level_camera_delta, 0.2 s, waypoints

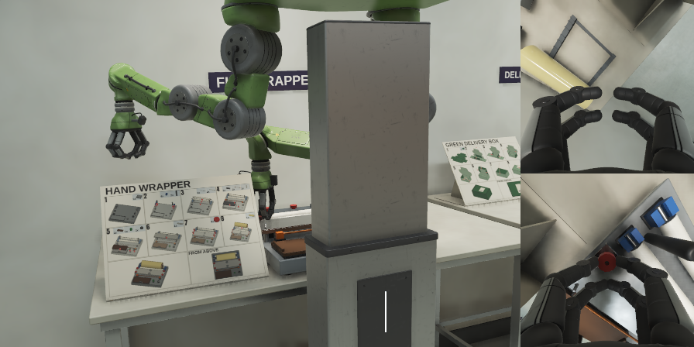R -7 348 1337, 0 100 1, 41 -1 91, 20, tips 19 -18 146, 18 18 146, -18 5 142, -18 -5 142. L -424 150 1367, 0 100 0, -60 0 -80, 14, tips 18 15 131, 18 -15 131, -18 -15 130, -18 15 131. Base. Camera 462, -1 15 99, 100 4 0

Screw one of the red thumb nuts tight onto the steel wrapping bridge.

R494500493500554500485t500522490i500467484m500482489r500518489 L500500500t500500500i500500500m500500500r500500500 B500500500
